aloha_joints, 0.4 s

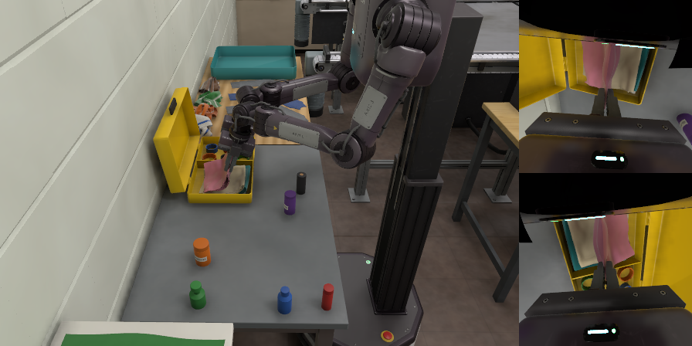R joints 3 5 -24 90 6 -75 -70, 504 -107 119, 30 0 -95, 95 -1 30, 3. L joints 14 2 -42 80 3 -76 -52, 505 -4 119, 31 0 -95, -95 1 -31, 4. Torso joints 928. Base. Camera 373 1113 905, 2 -81 -59, -100 -2 -2
[0.249, 0.042, -0.728, 1.400, 0.049, -1.319, -0.901, 0.04, 0.055, 0.095, -0.424, 1.579, 0.100, -1.307, -1.224, 0.03, 0.928, 0.000, 0.000, 0.000]

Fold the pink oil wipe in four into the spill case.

[0.220, 0.062, -0.765, 1.388, 0.070, -1.272, -0.884, 0.02, 0.012, 0.108, -0.444, 1.569, 0.125, -1.252, -1.225, 0.01, 0.929, 0.000, 0.000, 0.000]
